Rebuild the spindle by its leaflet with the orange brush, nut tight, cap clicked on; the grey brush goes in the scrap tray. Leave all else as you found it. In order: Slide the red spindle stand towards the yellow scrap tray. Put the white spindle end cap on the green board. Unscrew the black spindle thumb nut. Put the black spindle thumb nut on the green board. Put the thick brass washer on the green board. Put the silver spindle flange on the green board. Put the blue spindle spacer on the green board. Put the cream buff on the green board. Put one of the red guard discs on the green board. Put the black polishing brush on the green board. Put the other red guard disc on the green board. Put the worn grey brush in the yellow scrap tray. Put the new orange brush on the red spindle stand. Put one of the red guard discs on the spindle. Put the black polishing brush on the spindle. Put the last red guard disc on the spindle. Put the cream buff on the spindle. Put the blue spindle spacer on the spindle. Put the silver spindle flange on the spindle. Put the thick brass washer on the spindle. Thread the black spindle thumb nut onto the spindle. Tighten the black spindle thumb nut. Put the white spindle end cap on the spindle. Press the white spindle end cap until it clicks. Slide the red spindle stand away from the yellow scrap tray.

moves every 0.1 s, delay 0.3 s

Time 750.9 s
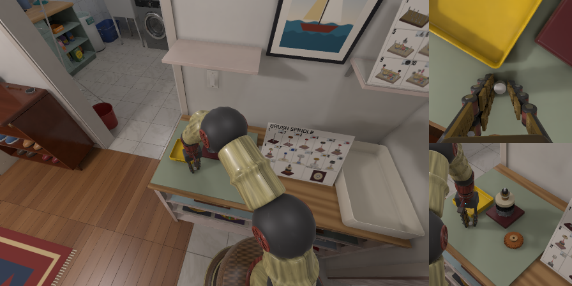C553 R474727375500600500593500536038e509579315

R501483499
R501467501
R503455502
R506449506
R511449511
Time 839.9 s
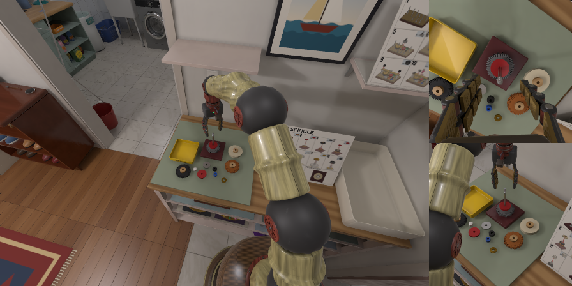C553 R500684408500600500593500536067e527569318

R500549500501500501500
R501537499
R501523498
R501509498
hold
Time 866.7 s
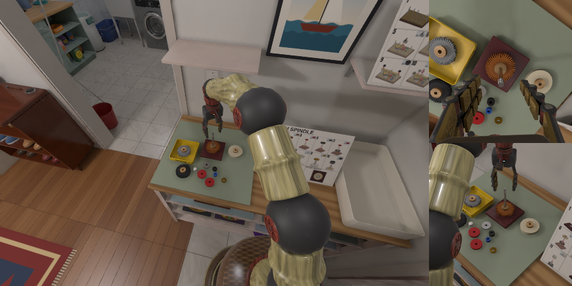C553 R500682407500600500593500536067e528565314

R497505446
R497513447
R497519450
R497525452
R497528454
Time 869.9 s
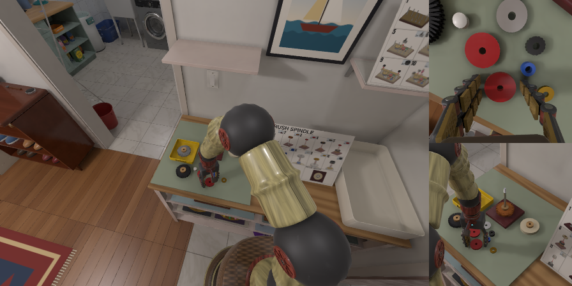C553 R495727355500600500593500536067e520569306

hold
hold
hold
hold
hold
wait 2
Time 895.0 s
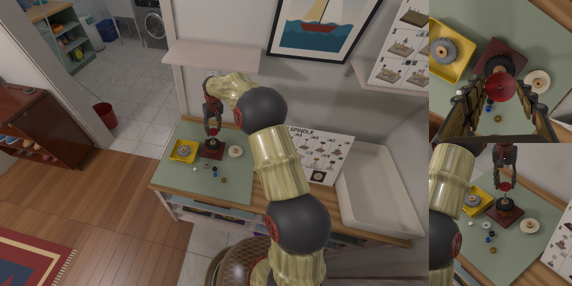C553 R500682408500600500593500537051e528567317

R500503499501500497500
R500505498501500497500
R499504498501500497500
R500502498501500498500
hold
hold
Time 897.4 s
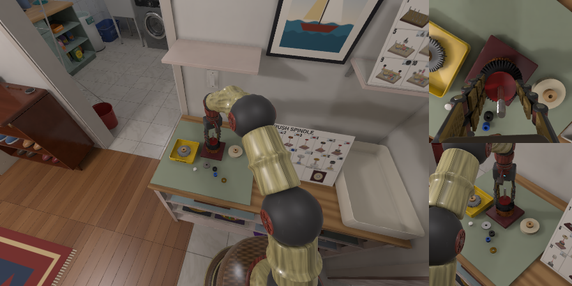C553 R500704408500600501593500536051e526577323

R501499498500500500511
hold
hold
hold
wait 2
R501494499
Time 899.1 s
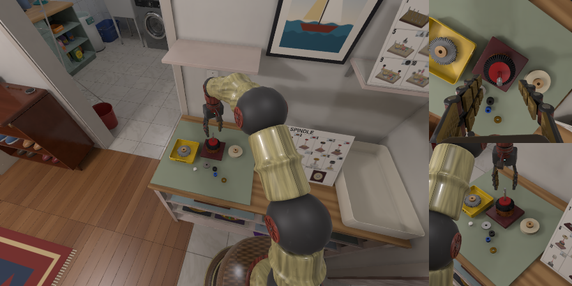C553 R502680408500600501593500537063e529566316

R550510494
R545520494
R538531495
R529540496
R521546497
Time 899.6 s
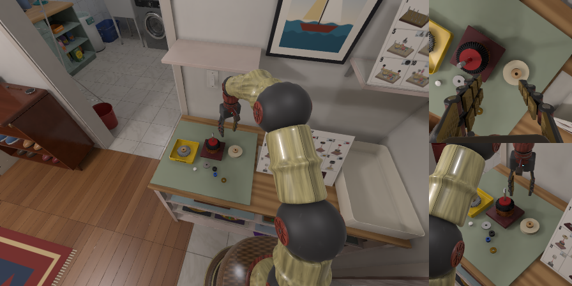C553 R524684406499600500593501537063e539563315

R513547497
R507545498
R503536498
R501524498
R500511498
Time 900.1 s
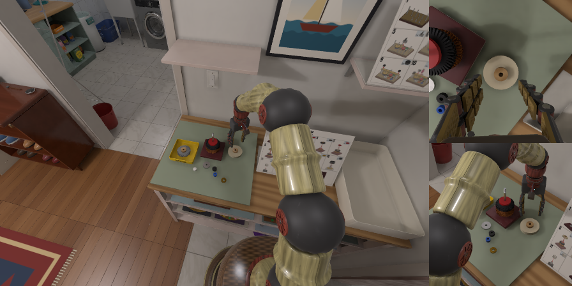C553 R534708405500600500593500536063e543574323

hold
R501498499500500500500
hold
R501499499
hold
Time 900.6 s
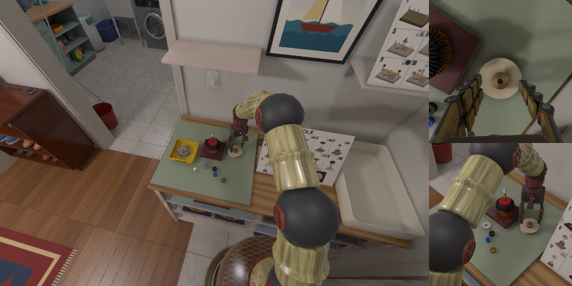C553 R534715405500600500593500536063e542578325

R501499499500500500484
R501505499
R501511499
R501515499
R501514499
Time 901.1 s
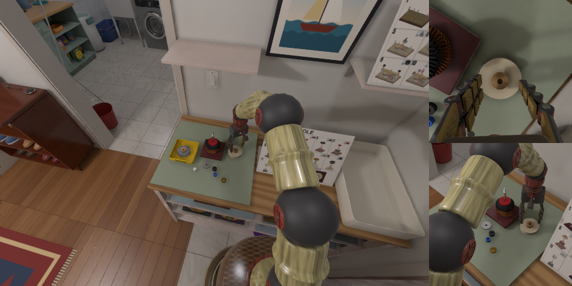C553 R535717405500600500593500536063e542579326

R501508499
hold
hold
hold
hold
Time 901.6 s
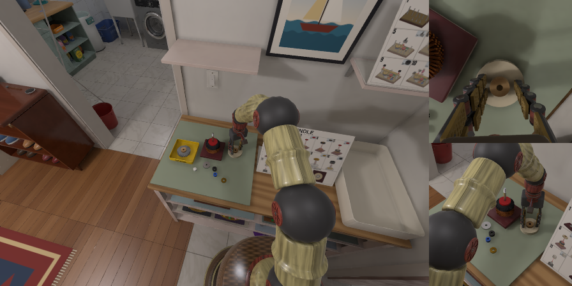C553 R535723405500600500593500536047e542582328

hold
R501499499500500500477
hold
hold
hold
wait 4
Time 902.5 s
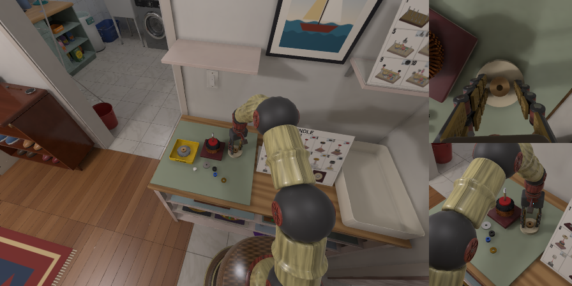C553 R535723405500600500593500536042e542582328

hold
hold
R500498499500500500490
hold
R501494499
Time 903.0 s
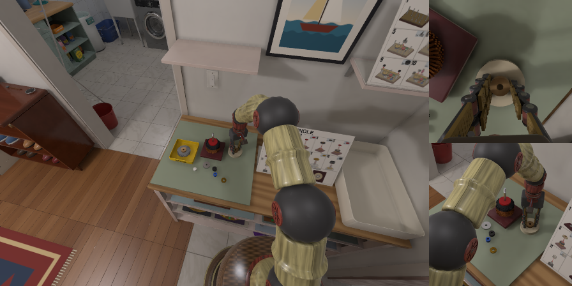C553 R535723405500600500593500536031e542582328

R501487499
R501475499
R501463499
R499454499
R495450499
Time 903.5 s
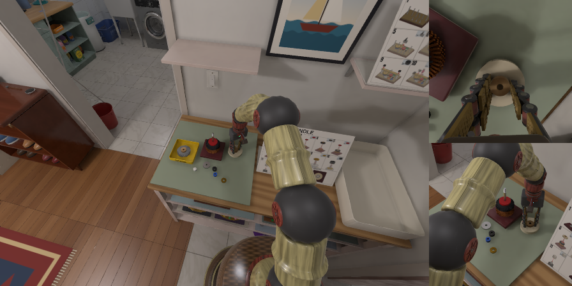C553 R535720405500600500593500536031e542579326

R490450501
R485451501
R480453502
R475456502
R468463502
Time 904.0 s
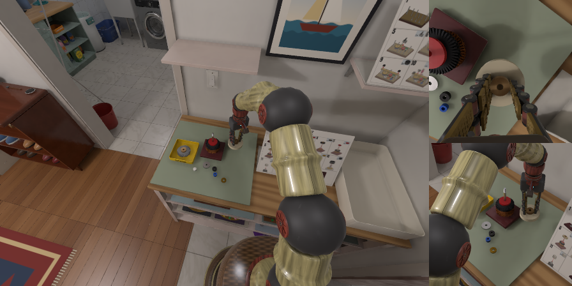C553 R531696405500600500593500536031e541567318

R460475502
R457487503
R457496503
R465500502
R477500500
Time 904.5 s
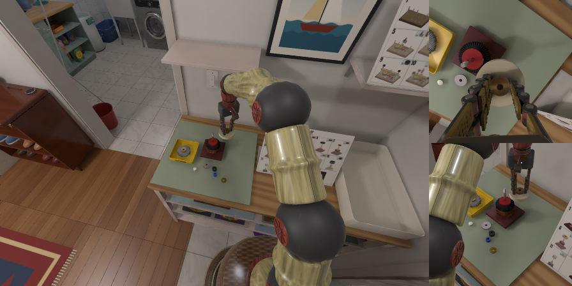C553 R514677407500600500593500537031e533563315

R489499499
hold
hold
hold
hold
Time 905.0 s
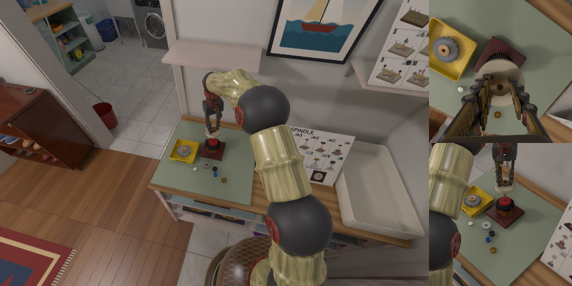C553 R500678408500600500593500537031e529566316

hold
R500501498501500500500
R501504498501500499500
R501506498501500498500
R501505499
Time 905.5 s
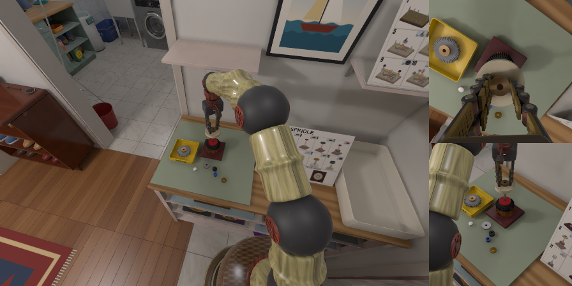C553 R500678408500600500593500537031e528566316

R501503498
hold
hold
hold
R500503499
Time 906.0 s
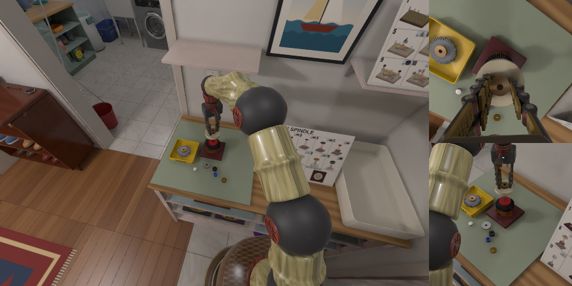C553 R500681408502600501593498537031e528567316

R499509499
R500514498
R500515498
R501517498500500501500
R502518498499500502500
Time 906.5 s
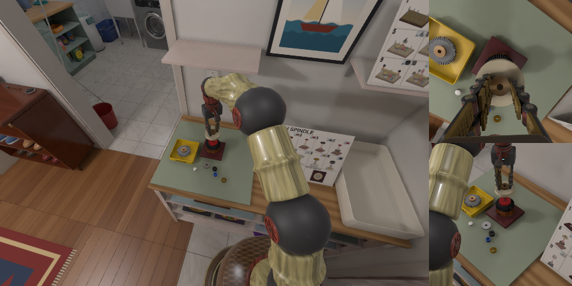C553 R500684408502600501593498537031e527568317

R502519498499500502500
R501519498
R501515498
R501509498
R501503498
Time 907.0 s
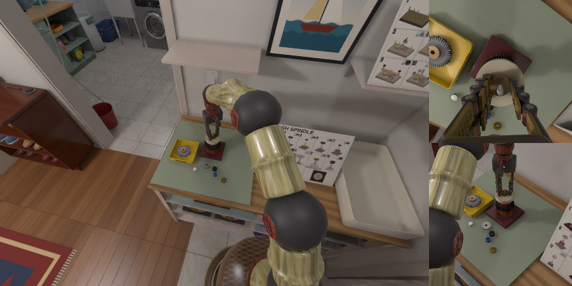C553 R500695408500600500593500537031e526573321

hold
R501499498
hold
R501499498500500500511
hold
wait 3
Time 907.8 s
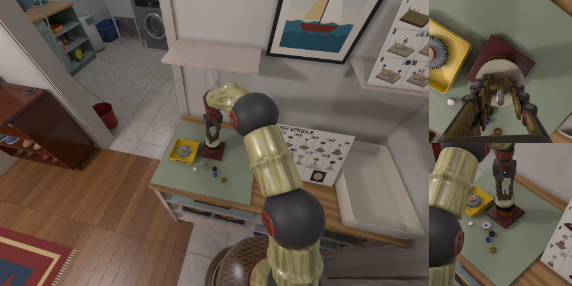C553 R500699408500600500593500537031e526574321

hold
R501498499
R501490499
R501479499
R501462500
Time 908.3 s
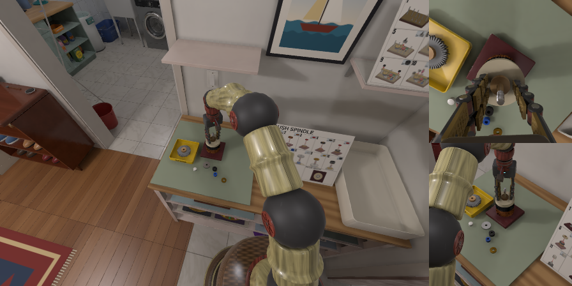C553 R500699408500600500593500537042e526574322

R501453498
R502459490
R503474479
R503488465
R504498453
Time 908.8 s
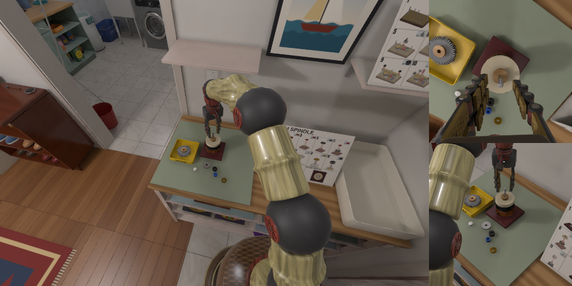C553 R500682406500600501593500537042e528566315

R505509446
R505518447
R505527452
R504534458
R504541465
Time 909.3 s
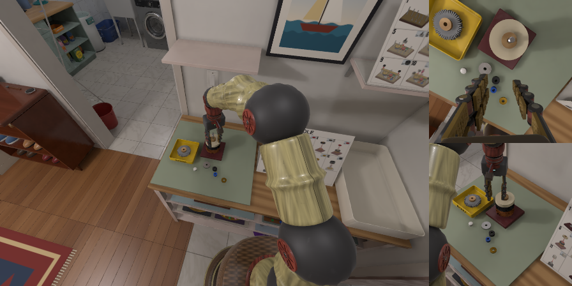C553 R502684383500600501593500537042e530555301

R503546472
R502548482
R502545491
R502534495
R501521498
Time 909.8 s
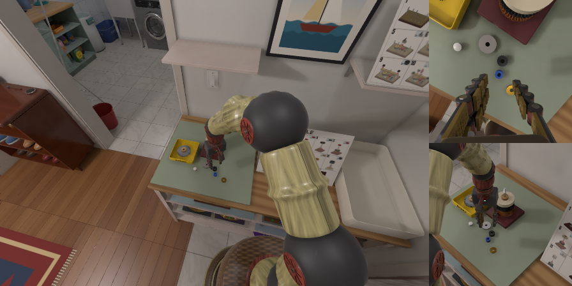C553 R503707367500600500593499536042e528559302

R501508498
hold
hold
hold
R500499500
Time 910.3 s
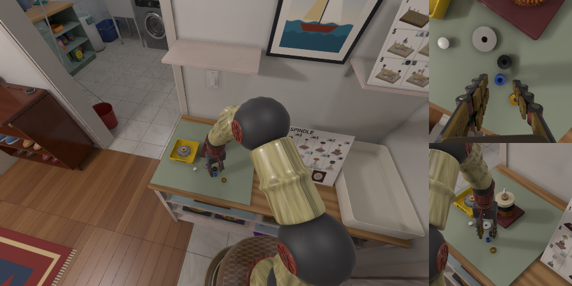C553 R504718366500600500593500536042e526565306

hold
R501503499500500501493
R501510499
R501517499
R501519500
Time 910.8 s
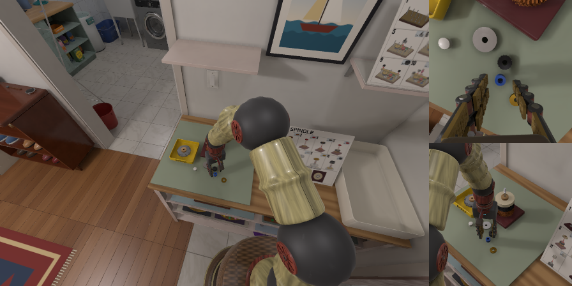C553 R503719366500600500593500537042e526566307

R501515499
hold
R501499499
hold
hold
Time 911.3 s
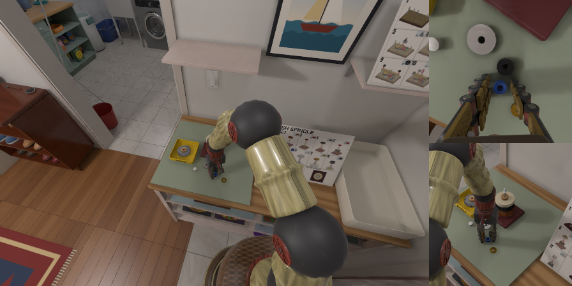C553 R503727366500600500593500536035e525571310

hold
hold
R500499499500500500478
hold
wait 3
R502498499
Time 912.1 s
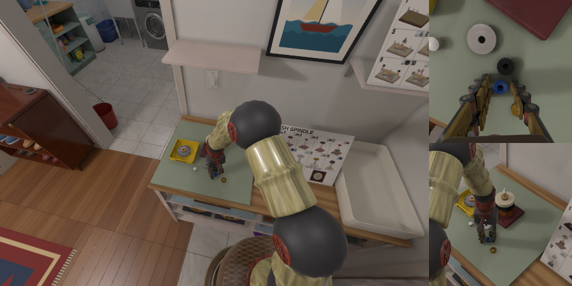C553 R503727366500600500593500536033e524571311

hold
R501498499
R500498499500500500492
hold
R501494499
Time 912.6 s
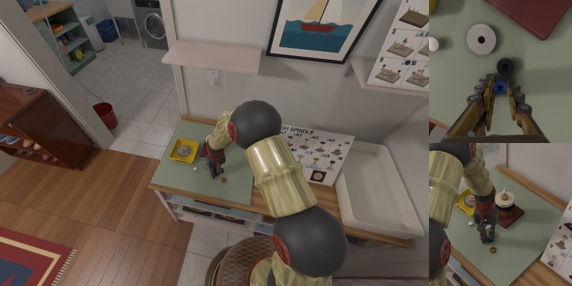C553 R503727366500600500593500536020e525571311

R501488499
R501476500
R501463501
R501453505
R500450511
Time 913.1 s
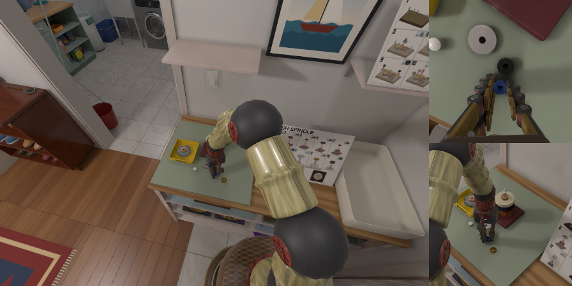C553 R503724366500600500593500536019e525568308

R499451519
R499455527
R499458532
R498462536
R497467539
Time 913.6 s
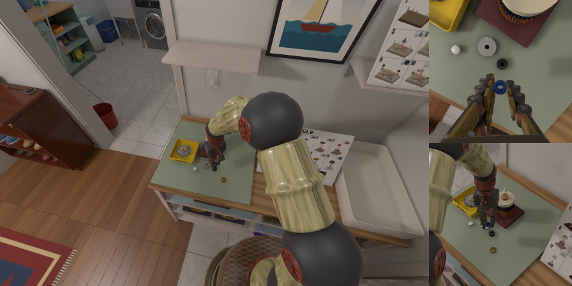C553 R503700373499600500593500537019e529557302

R497472543
R498481545
R498492544
R498499536
R499500525
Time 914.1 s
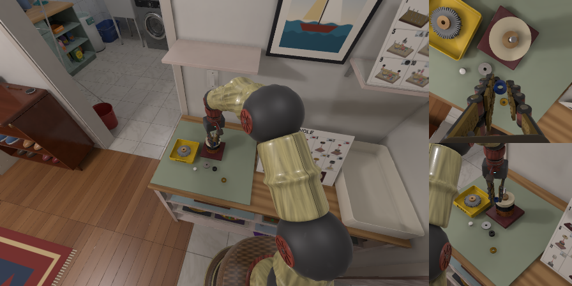C553 R501682394500600499593501537019e529561310

R500499512
R501498503
hold
hold
hold
